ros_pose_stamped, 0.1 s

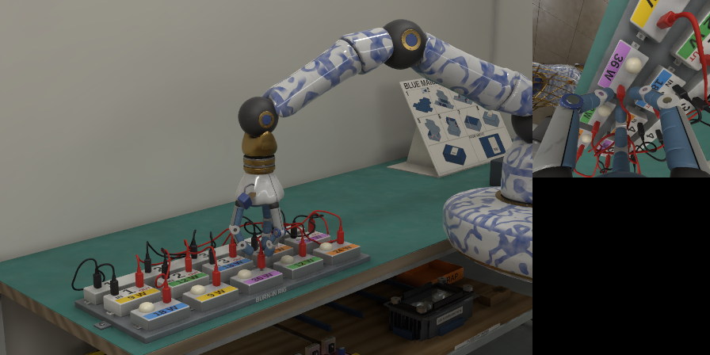R 329 535 81, 0 0 -100, 100 -1 0, 26, tips 0 -21 146, 19 10 147, -18 10 146. Base. Camera -797 1572 599, 71 -66 -24, -69 -73 -2
pose: {position: {x: 0.3287, y: 0.5353, z: 0.0812}, orientation: {x: -0.709, y: -0.705, z: 0.000, w: 0.000}}
gripper: {position: 0.0261}
thumb: {thumb_x: 0.0000, thumb_y: -0.0209, thumb_z: 0.1463}
index: {index_x: 0.0188, index_y: 0.0104, index_z: 0.1466}
middle: {middle_x: -0.0182, middle_y: 0.0101, middle_z: 0.1464}
base: {forward: 0.0000, left: 0.0000, turn_left: 0.000}

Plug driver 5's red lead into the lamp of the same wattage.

pose: {position: {x: 0.3278, y: 0.5359, z: 0.0799}, orientation: {x: -0.709, y: -0.705, z: 0.000, w: 0.001}}
gripper: {position: 0.0236}
thumb: {thumb_x: 0.0000, thumb_y: -0.0189, thumb_z: 0.1463}
index: {index_x: 0.0158, index_y: 0.0094, index_z: 0.1466}
middle: {middle_x: -0.0163, middle_y: 0.0092, middle_z: 0.1463}
base: {forward: -0.0001, left: -0.0001, turn_left: 0.000}
